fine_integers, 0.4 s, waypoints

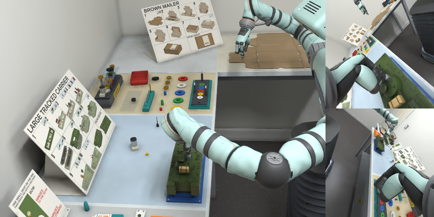R 389 -351 202, 0 0 -100, 53 85 0, 0, tips 18 37 68, 15 40 104, 5 36 62. L 567 206 120, 0 -1 -100, -1 100 -1, 0, tips 17 -37 68, 15 -39 104, 5 -37 63. Base. Camera 422 1237 919, 17 -84 -52, -98 -15 -9
38919,-35143,20168,8682,30191,-8,0,1782,3701,6752,1491,3955,10433,514,3617,6203,56723,20611,11958,147,-31402,94,0,1733,-3707,6767,1491,-3862,10410,517,-3674,6279,0,0,0

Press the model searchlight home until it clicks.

38993,-35028,20268,8679,30185,-33,0,1729,3730,6741,1486,3939,10495,516,3617,6193,56754,20839,13296,140,-31392,37,0,1731,-3751,6776,1400,-4171,10477,520,-3673,6270,2,22,1
